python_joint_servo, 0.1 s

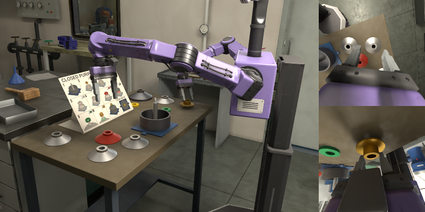R joints 124 66 36 107 108 86 -132, 398 -273 910, -33 44 -83, -80 -60 0, 44. L joints 121 31 47 45 68 131 92, 597 414 1111, -19 18 -97, 68 73 0, 62. Torso joints 747. Base. Camera 95 1406 1471, 26 -90 -34, -96 -28 2
right.servo_j([2.166, 1.156, 0.633, 1.860, 1.881, 1.497, -2.312])
right.gripper.move(0.044)
left.servo_j([2.112, 0.546, 0.828, 0.778, 1.189, 2.293, 1.602])
left.gripper.move(0.062)
torso.move(0.747)
base.move(0.000, 0.000, 0.000)

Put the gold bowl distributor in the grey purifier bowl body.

right.servo_j([2.290, 1.168, 0.657, 1.889, 1.869, 1.634, -2.293])
right.gripper.move(0.025)
left.servo_j([2.012, 0.490, 0.819, 0.710, 1.178, 2.210, 1.482])
